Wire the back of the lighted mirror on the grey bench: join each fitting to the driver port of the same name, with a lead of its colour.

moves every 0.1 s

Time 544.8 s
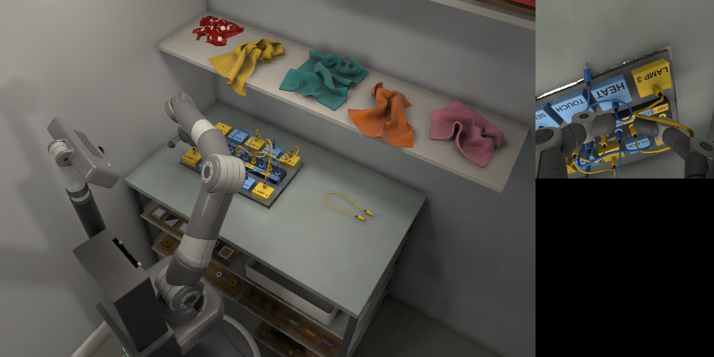C548 R440816570511596525443486581020t500477658i530624657m500520660r470624657e473734465

R501533469495493511500
R503528477495494509500
R502519486497496506500m500499500
R501509494498498503500m500499500
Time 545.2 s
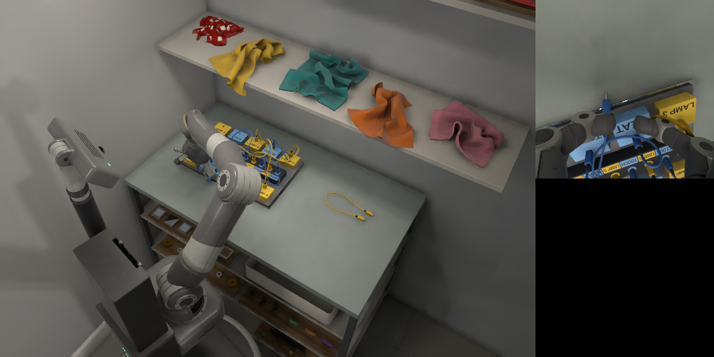C548 R440827560498598520438483577020t500477658i530624657m500521660r470624657e483737459

R500502498
Rm500499500
hold
R501500500500499501500
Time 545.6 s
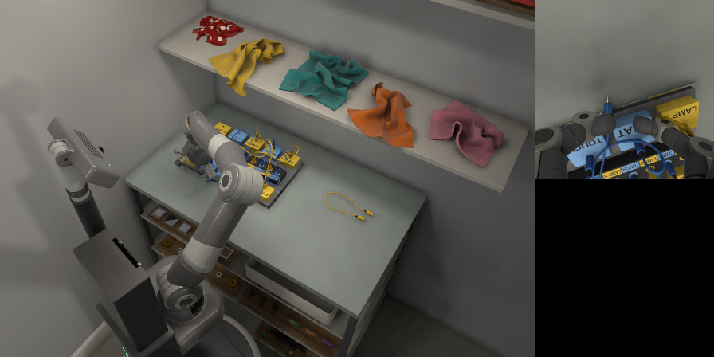C548 R440829559496598519438483576019t500477658i530624657m500520660r470624657e484738459

R508498500500492505500e520512497
R515496500500486509500e533521496
R516503499498484510500e533526501
R510510498496485509500
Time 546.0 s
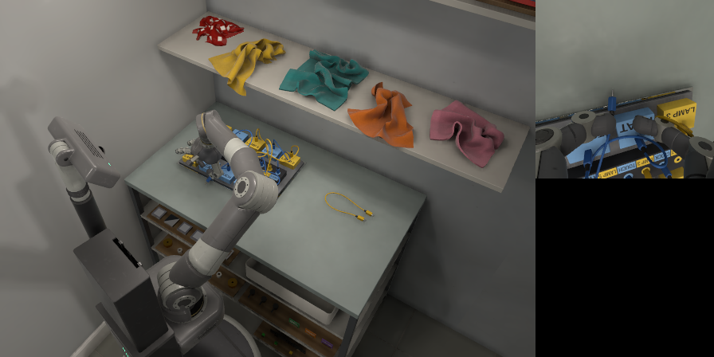C548 R444828559482597516427476564019t500477658i530624657m500520660r470624657e495746458

R505508499497491505500
hold
R499500499
hold
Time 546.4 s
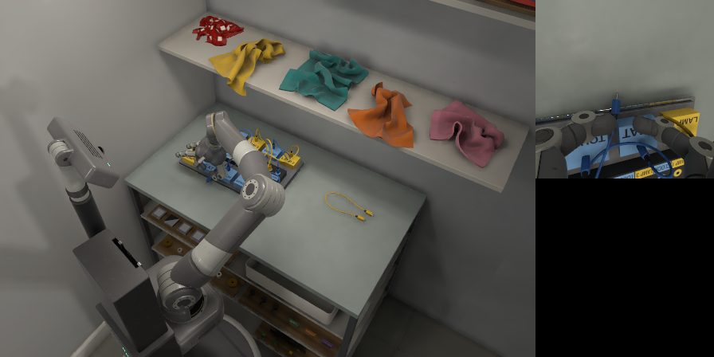C548 R445830559476596512424474559019t500477658i530624657m500520660r470624657e499750460

hold
Rm500500499
R500501500
R500507500500499500500m500501500
R500514499
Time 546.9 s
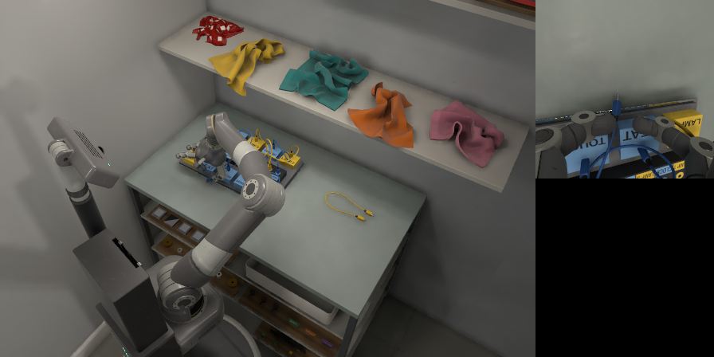C548 R445833559476596512423474558019t500477658i530624657m500520660r470624657e499750460

R500519499500499500500
R500521499500499500500
R500518500
R500513502
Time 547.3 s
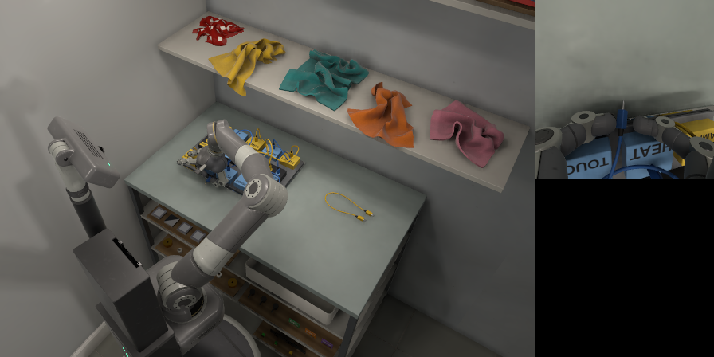C548 R446840558476596511423474558020t500477658i530624657m500520660r470624657e501753462

R500509502
R500507502
R501506502
hold
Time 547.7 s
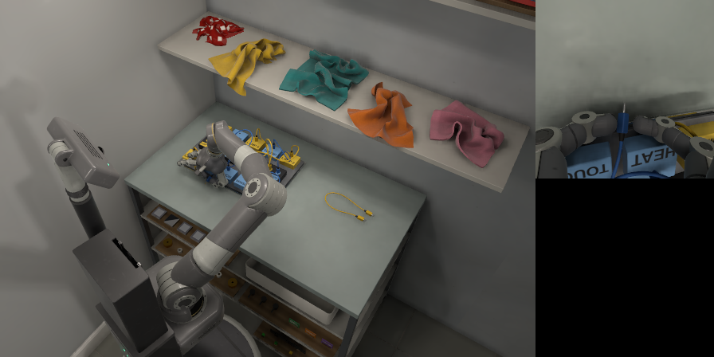C548 R445842559477597511423475558019t500478657i530624657m500520660r470625656e500753463

hold
hold
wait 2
Rt500498502
hold
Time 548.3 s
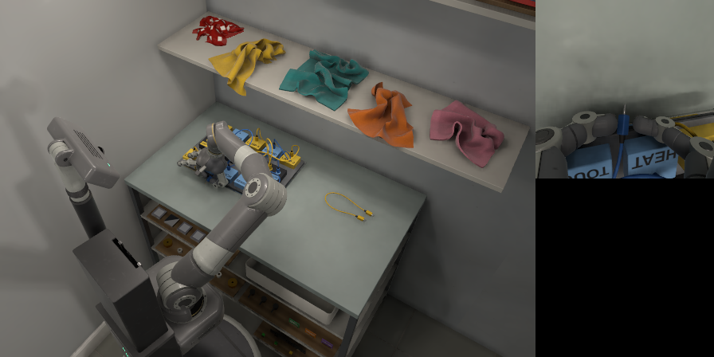C548 R445843559477597511423475558018t500479657i530624657m500520660r470625656e501753463

hold
hold
R500502500501503500500
R500501499502505500500t500497502r500500501
R500502498501504501500
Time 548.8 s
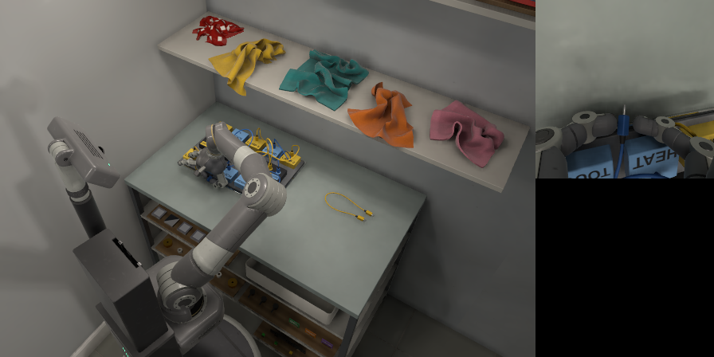C548 R445843559478597514425474561019t500478658i530624657m500520660r470625656e500752462

R500504499
hold
R500504499501500501500
Rr500499501e506506498
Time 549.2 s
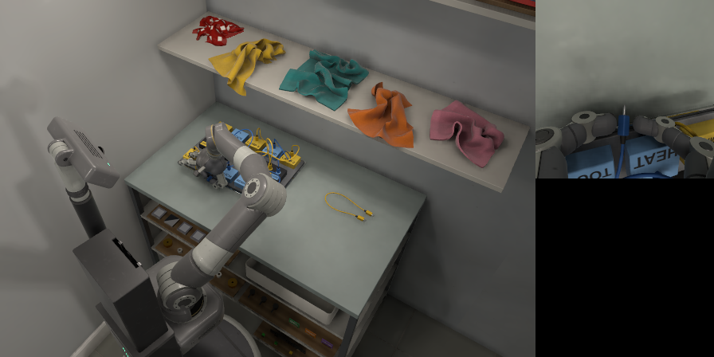C548 R445843559478597514426474562019t500478658i530624657m500520660r470625657e500752462

hold
hold
R500503500500500500500t500503501m500496500
R501501501499500500500t500505500m500495500
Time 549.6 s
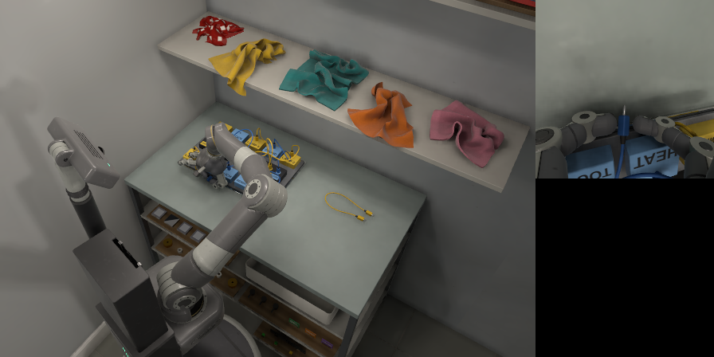C548 R445843559478597514425475562018t500478658i530624657m500520660r470625657e500753462

Rt500505500m500495500
Rt500505499m500495500
Rt500500499m500499499
Rt500502498i500498503m500495497r500498502
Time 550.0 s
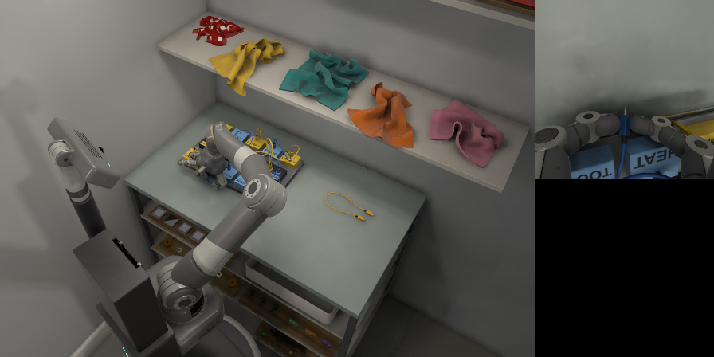C548 R446843559478597513426475562011t500482658i530624657m500516661r470625657e500753462

Rt500504498i500495505m500492496r500494505
Rt500505498i500493506m500491496r500490508
Ri500492506
Ri500492506m500492496
